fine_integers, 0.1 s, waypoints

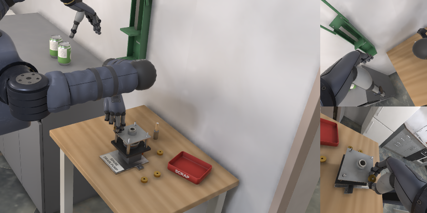R 460 -92 131, -1 0 -100, -41 -91 0, 17, tips 14 31 124, 25 62 125, 7 65 126, -10 43 56, -22 42 51. L 479 181 403, 0 0 -100, -100 0 0, 96, tips 15 12 123, 21 -106 124, 4 -106 125, -13 -107 122, -28 -104 102. Camera -303 -1082 958, 61 62 -50, 76 -64 12
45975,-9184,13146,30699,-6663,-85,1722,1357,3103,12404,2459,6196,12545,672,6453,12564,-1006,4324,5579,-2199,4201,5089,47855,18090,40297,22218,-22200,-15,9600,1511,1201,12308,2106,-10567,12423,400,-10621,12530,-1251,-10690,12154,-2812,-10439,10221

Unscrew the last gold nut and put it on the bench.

45891,-9178,13089,27946,-14396,32,2382,1387,2715,12421,2492,6589,12561,669,6848,12575,-997,4282,5575,-2126,4090,5209,47879,18066,40344,22214,-22204,-9,9600,1511,1201,12308,2106,-10567,12423,400,-10621,12530,-1251,-10690,12154,-2812,-10439,10221
